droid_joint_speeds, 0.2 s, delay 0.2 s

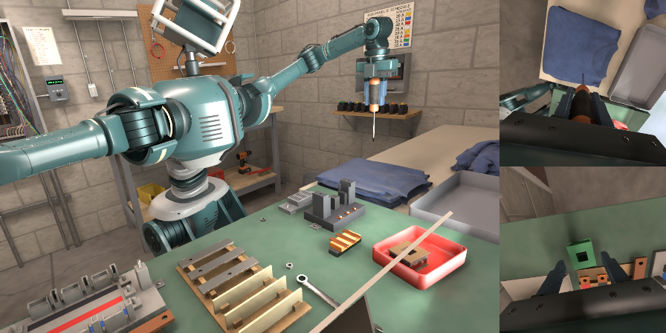R joints 97 91 -103 61 -86 85 -106, 317 -701 60, 1 2 -100, -97 23 0, 66. L joints 138 62 -121 94 112 -101 104, 431 371 267, 0 0 -100, 97 -24 0, 33. Torso joints 374. Base. Camera 643 -582 401, -58 75 -33, 81 58 -10

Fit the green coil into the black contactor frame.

[-0.17, -0.06, -0.11, -0.06, 0.16, -0.23, -0.03, 0.40, 0.00, 0.00, 0.00, 0.00, 0.00, 0.00, 0.00, 1.00, 0.000, 0.000, 0.000, 0.00]
